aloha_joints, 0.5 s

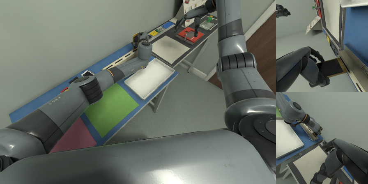R joints 56 42 -1 57 68 -97 -51, 689 -370 194, 1 1 -100, 55 83 2, 96, tips 17 -13 122, 29 106 123, 6 107 125, -18 107 121. L joints 63 1 -66 43 -24 -50 26, 773 -86 111, 75 54 -38, -63 77 -13, 34, tips 16 -11 124, 26 -77 125, 6 -45 64, -14 -43 56. Torso joints 603. Base. Camera 117 -9 542, 50 -7 -86, -13 -99 0
[1.104, 0.012, -1.156, 0.758, -0.411, -0.871, 0.459, 0.35, 0.016, -0.011, 0.124, 0.026, -0.077, 0.125, 0.006, -0.045, 0.064, -0.014, -0.043, 0.056, 0.985, 0.732, -0.012, 1.002, 1.179, -1.686, -0.893, 1.00, 0.017, -0.013, 0.122, 0.029, 0.106, 0.123, 0.006, 0.107, 0.125, -0.018, 0.107, 0.121, 0.603, 0.000, 0.000, 0.000]

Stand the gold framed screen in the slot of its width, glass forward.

[1.091, -0.013, -1.181, 0.694, -0.447, -0.851, 0.520, 0.20, 0.019, -0.028, 0.122, 0.025, -0.060, 0.122, 0.006, -0.045, 0.064, -0.013, -0.043, 0.056, 0.986, 0.731, -0.013, 1.006, 1.178, -1.686, -0.889, 1.00, 0.017, -0.013, 0.122, 0.029, 0.106, 0.124, 0.006, 0.107, 0.125, -0.018, 0.107, 0.121, 0.603, 0.000, 0.000, 0.000]
